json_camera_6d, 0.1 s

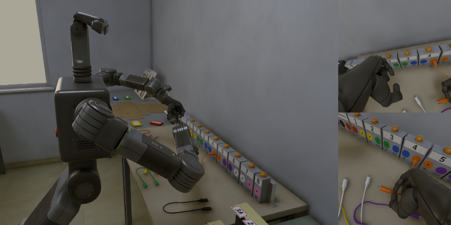R 71 221 1309, -33 75 57, 85 -3 53, 0, tips 17 37 106, 19 52 108, 7 45 64, -10 42 57, -22 42 52. L 46 37 1409, 19 98 5, -78 18 -60, 12, tips 18 -28 107, 17 -66 107, 6 -43 74, -10 -40 66, -22 -39 60. Base. Camera 652, 1 -95 -30
{"right": {"position": [0.071, 0.221, 1.309], "rotation": [-0.417, -0.664, 0.621, 0.845, -0.032, 0.534], "gripper": 0.000, "thumb": [0.017, 0.037, 0.106], "index": [0.019, 0.052, 0.108], "middle": [0.007, 0.045, 0.064], "ring": [-0.010, 0.042, 0.057], "little": [-0.022, 0.042, 0.052]}, "left": {"position": [0.046, 0.037, 1.409], "rotation": [0.599, -0.080, -0.797, -0.777, 0.181, -0.603], "gripper": 0.012, "thumb": [0.018, -0.028, 0.107], "index": [0.017, -0.066, 0.107], "middle": [0.006, -0.043, 0.074], "ring": [-0.010, -0.040, 0.066], "little": [-0.022, -0.039, 0.060]}, "base": [0.000, 0.000, 0.000]}

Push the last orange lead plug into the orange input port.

{"right": {"position": [0.089, 0.217, 1.303], "rotation": [-0.130, -0.684, 0.718, 0.959, 0.098, 0.267], "gripper": 0.000, "thumb": [0.018, 0.044, 0.103], "index": [0.021, 0.045, 0.103], "middle": [0.007, 0.045, 0.064], "ring": [-0.010, 0.043, 0.056], "little": [-0.022, 0.042, 0.051]}, "left": {"position": [0.046, 0.037, 1.409], "rotation": [0.599, -0.079, -0.797, -0.777, 0.182, -0.602], "gripper": 0.012, "thumb": [0.018, -0.028, 0.107], "index": [0.018, -0.066, 0.107], "middle": [0.006, -0.043, 0.074], "ring": [-0.010, -0.041, 0.066], "little": [-0.022, -0.039, 0.059]}, "base": [0.000, 0.000, 0.000]}
